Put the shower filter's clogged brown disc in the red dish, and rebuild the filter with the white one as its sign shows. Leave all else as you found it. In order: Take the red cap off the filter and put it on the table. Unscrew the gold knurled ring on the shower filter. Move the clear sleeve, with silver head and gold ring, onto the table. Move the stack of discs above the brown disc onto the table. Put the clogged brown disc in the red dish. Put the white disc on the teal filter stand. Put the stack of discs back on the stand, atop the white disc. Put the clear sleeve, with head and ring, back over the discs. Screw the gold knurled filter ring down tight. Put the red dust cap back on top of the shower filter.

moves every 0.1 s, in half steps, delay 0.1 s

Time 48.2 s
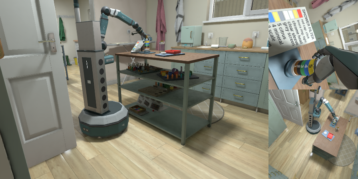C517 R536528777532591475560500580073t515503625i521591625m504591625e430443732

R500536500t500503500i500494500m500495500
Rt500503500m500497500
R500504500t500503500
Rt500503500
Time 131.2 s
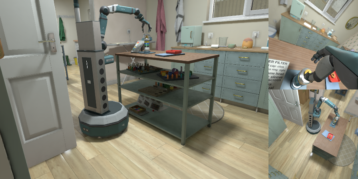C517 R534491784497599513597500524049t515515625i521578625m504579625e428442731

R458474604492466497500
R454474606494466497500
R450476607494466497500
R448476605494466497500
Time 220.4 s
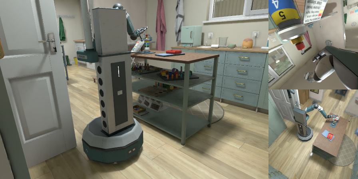C517 R535484776583450525471500596033t515514625i515582626m506543579e465445681

Rt500481497i505516497m499558531
Rm500535511
Rm500521501
hold
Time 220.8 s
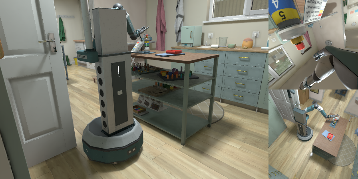C517 R535484776583450525471500596095t515490623i521601626m504598626e465445681

Rt500499500i500503499
hold
hold
R500498500499498506500t500515502i500491501m500491500
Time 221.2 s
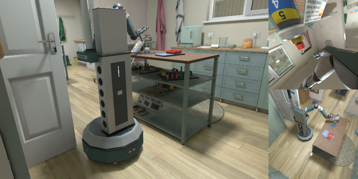C517 R535484776583450525471500596096t515488623i521604625m504606626e465445681

R500498500495496513500t500517502i500488501m500488500
R500496500492494521500t500515501i500489500m500489500
R500498498491494529500t500510500m500489500
R502494500490494533500t500510500i500494499m500488500
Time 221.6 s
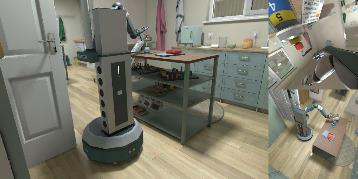C517 R536484776586458528469501595076t515503625i521592627m504596626e464442678

R502488500488494538500t500512500i500489500m500488500
R500488500488496538500t500511500i500488500m500488500
R498492498486498538500t500509500i500489500m500488500
R496500498486498538500t500509500i500488500m500487500
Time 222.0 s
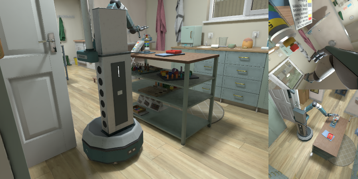C517 R536483776593486535465499594049t515516625i521581626m504580626e459433670

R496504498486500536500t500498500i500498500m500499500
R498500500486502536500t501510498i500492499m500496499
R500494502486502538500t500504500i500495500m500497500
R500498502486504538500t501515497i500489498m500493498
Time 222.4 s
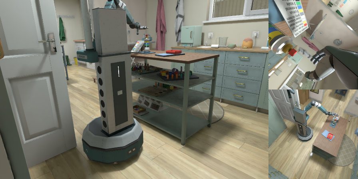C517 R536485776593511535465500594039t515520625i521574625m504574626e457430667

R500506502486506538500t502527491i499481495m500488497
R500506502488508536500t500507498i500495499m500497499
R500498502488508536500t499491502i500506502m500502501
R500494502490510537500
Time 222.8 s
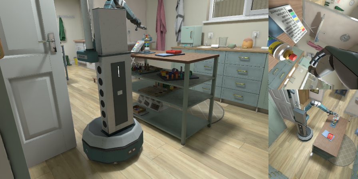C517 R536486776587541528469500595006t516541620i521559623m504564624e456429665

R502494504490512537500
R502502504492514535500
R502506504492516535500
R502506504494516535500
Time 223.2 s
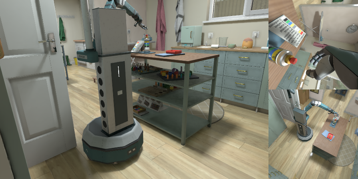C517 R536486776577561518477500597027t515526624i521568626m504568625e457431667

R504504504494518533500
R504504504496520533500
R504504504498522532500
R504506504500524530500
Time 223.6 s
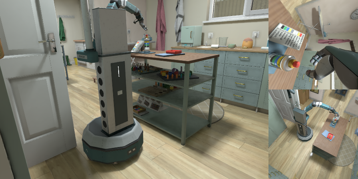C517 R536488777559581505492500600028t515526624i521569626m504568625e462437673

R504506504500524530500
R504506504501526528500
R504506504503526528500
R504506502505528526500
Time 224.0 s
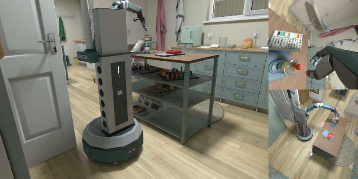C517 R536490777540591496510500599028t515526624i521569626m504568625e466442677

R506508501505528526500
R506510499507530523500
R504512500509530523500
R504512498509530521500
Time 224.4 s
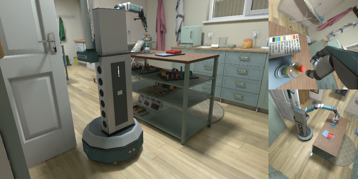C517 R536492777524597493528500596028t515526624i521569626m504568625e468446680

R504510500509530521500
R504508500510530519500
R504506500510528517500
R502502500508522513500
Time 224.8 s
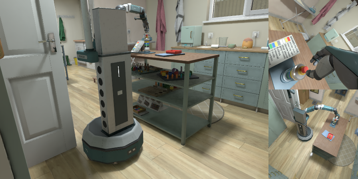C517 R536494777506600497551500586028t515526624i521569626m504568625e470448680

R502502502505516509500
hold
hold
hold
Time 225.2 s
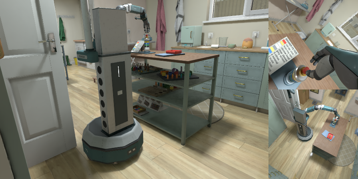C517 R537495778500600500559500581028t515526624i521569626m504568625e471449681

R500512498
R502522496
R501528494
R502526496500502500500
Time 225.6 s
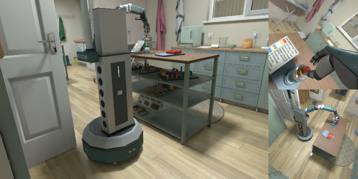C517 R537497777500600500559500581028t515526624i521569626m504568625e470448680

R500518496
hold
hold
Rt500506500i500493500m500495500
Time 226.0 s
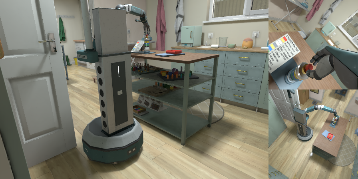C517 R537501776500600500559500581028t515526624i521569626m504568625e470447680

Rt500505500i500494500m500497500
Rt501511498i500492498m500497499
Rt500503500i500495499m500496500
Rt500502501i500499500
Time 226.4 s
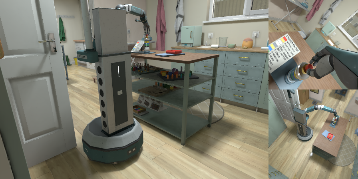C517 R537500776500600500559500581016t515532624i521562625m504565624e470447680

Rt500496501i500502501
Rm500496500
Rm500496500
Rt500504499i500497499m500499500
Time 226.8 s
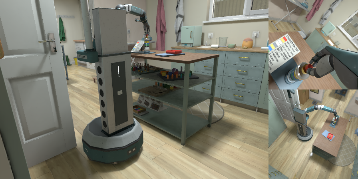C517 R537500776500600500559500581017t515530625i521563626m504561625e470447680

Rt500510498i500494498m500499499
R500500500500500500500t501511498i500494498
R498500502t500506498i500496499
R498502502t501504499m500498499
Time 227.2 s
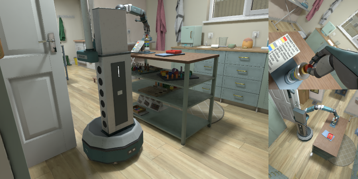C517 R537500776500600500559500581012t515534624i521561625m504560625e470447680

R498512500t500503499m500499500
R500520500i500498500
R500528500t501504499i500497499m500498499
R500536502
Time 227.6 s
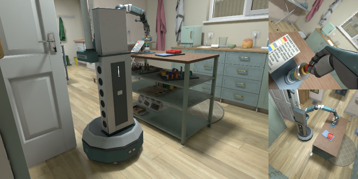C517 R537500776500600500559500581007t515538623i521559625m504561625e470447680

R500544502t500501500i500498499m500498499
R502550502
R502550502
hold
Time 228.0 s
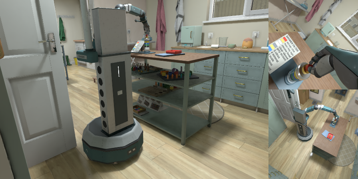C517 R536501776501600502559498581007t515537622i522559624m504561625e470447679

hold
R504528504
R504508504i499498500m500499500
R504492502i500499500
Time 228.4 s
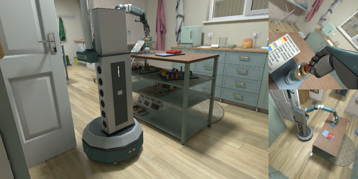C517 R537501776500600501559499581007t515537622i522559624m504560625e470447680

R502478500t500499500i500502500m500502500
R500468500t500497500i501504500m500504500
R498468500t500483501i500516501m500516500
R500482500t500482501i500515501
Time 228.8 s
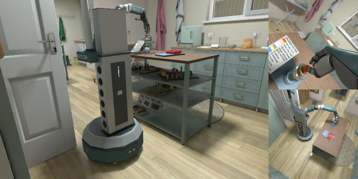C517 R537496776500600500559500581016t515533623i522564624m504565625e470448680

R498492500t500485502i499512501m500512501
Rt500492501
Ri500502500
Rt500498500
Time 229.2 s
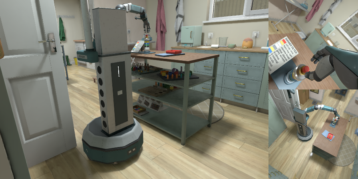C517 R537494776500600500559500581043t515518625i521575625m504577626e470447680

R500498500t500496500i500504500m500503500
R500490502t500484500i500516500m500515500
R498482500t500482500i500518500m500517500
R496476498
R493470493
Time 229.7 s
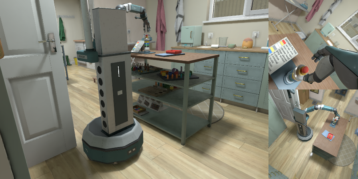C517 R536493777500600500559500581067t515506625i521589626m504588626e470448680

R486466482
R478462468
R469460455
R464462450
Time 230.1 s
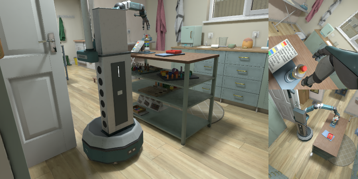C517 R534486773500600500559500581080t515499624i521594625m504594626e468442676

R469472457
R478480470
R488490485
hold
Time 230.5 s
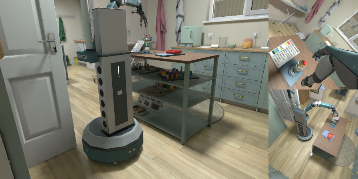C517 R528480764500600500559500581080t515499624i521594625m504594626e461433667

hold
hold
hold
hold
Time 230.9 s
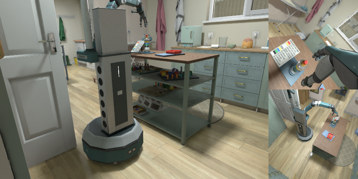C517 R527479764500600500559500581080t515499624i521594625m504594626e461432667

hold
hold
hold
hold
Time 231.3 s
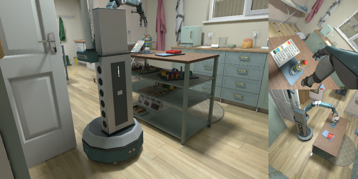C517 R527479764500600500559500581080t515499624i521594625m504594626e461432667

done
